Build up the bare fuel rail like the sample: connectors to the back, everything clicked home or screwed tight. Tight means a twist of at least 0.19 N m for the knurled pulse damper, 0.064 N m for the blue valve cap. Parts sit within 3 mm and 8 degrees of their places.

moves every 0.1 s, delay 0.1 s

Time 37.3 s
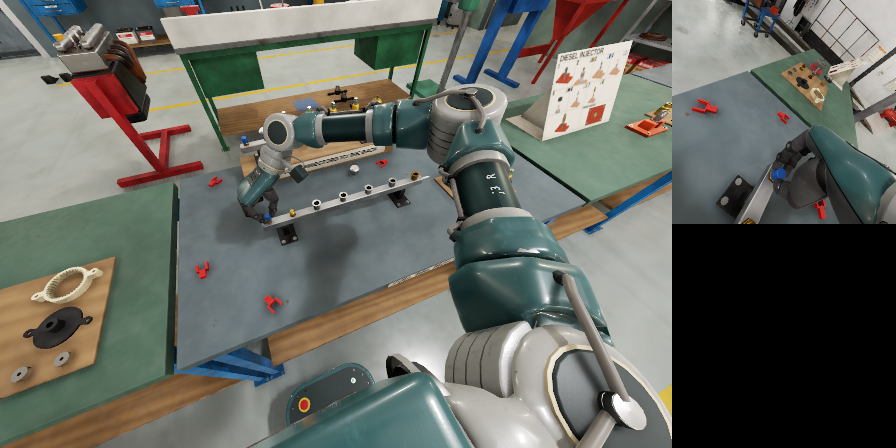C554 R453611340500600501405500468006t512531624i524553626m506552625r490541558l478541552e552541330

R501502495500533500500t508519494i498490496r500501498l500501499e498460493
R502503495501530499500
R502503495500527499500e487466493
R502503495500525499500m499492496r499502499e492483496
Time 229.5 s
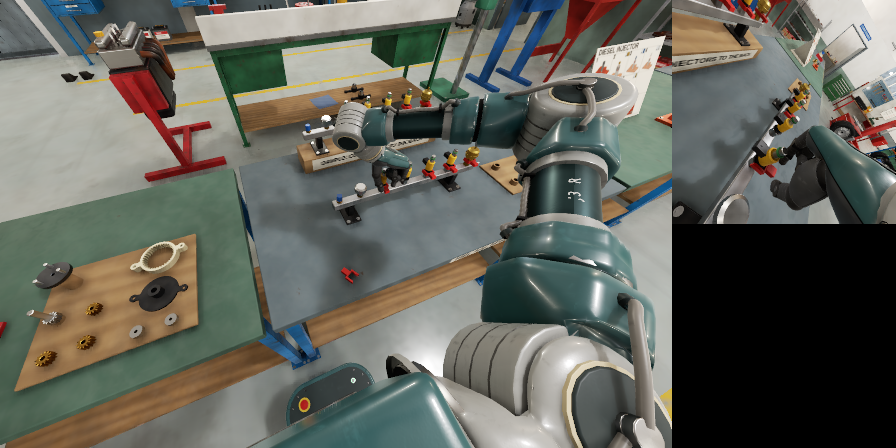C554 R535606363512599489586495551020t515522625i516571626m507544566r490542559l479539554e580537318

R489491487508464501500t500496500m499500506r500500502l501500503e525499482
R486496488509463501500m499499505r500500502l501500502
R485500489508462500500r500500502
R485502490508462500500m500500501r500500502l500500502
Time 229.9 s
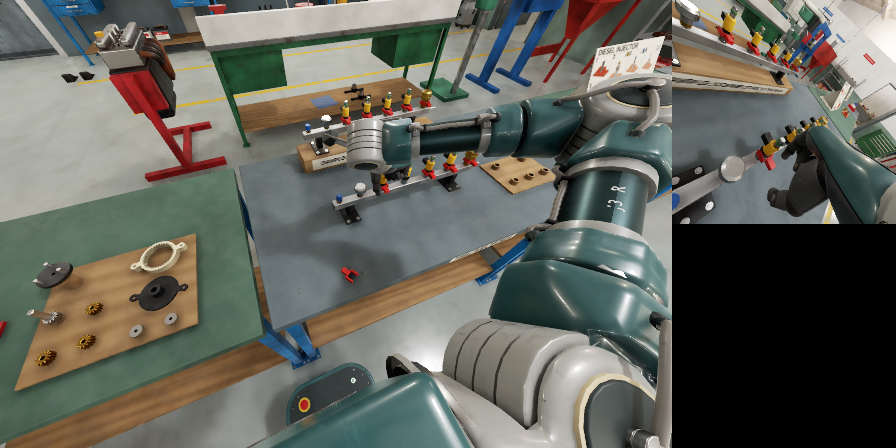C554 R530602359512599508547487587029t515517625i515577626m506543574r490541563l479539558e591538311

R484504490508462499500r500500502
R484505489507461498500
R485505488505461497500r500499501
R486506487504461496500r500499501
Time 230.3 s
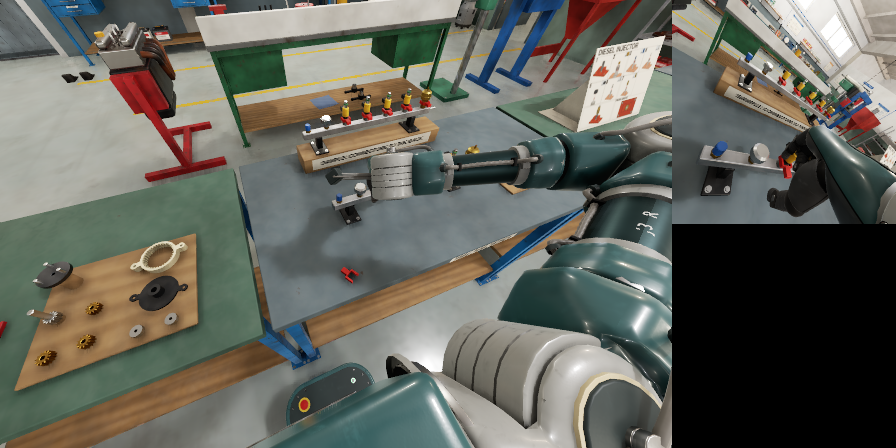C554 R523604356506597524491477597029t515516625i515577626m506543574r490541565l479539559e602545299

R486507485503461495500
R486507482502461494500
R487507479500461494500
R488507477498462493500
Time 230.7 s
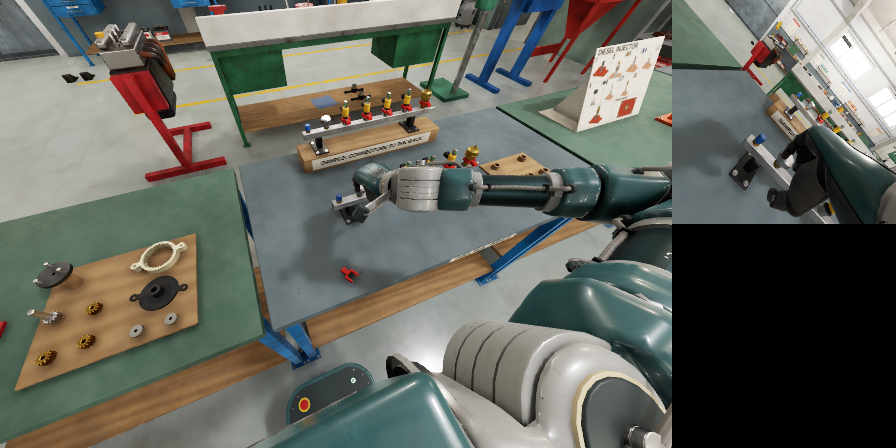C554 R517607350499596529438477575029t515516625i515577626m506543574r490540566l479539559e609550289

R489506475497463493500
R489506474496464493500
R490506473495465494500
R490507471494464494500
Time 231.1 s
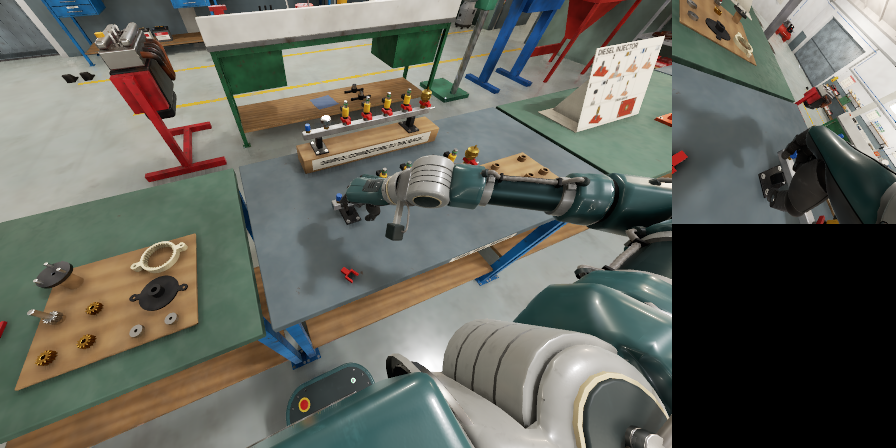C554 R512610339496597524406488531029t515516625i515577626m506543574r490540566l479539559e610550288

R491509469493463493500
R491510469492462493500
R491511471492461494500
R491513474492461494500
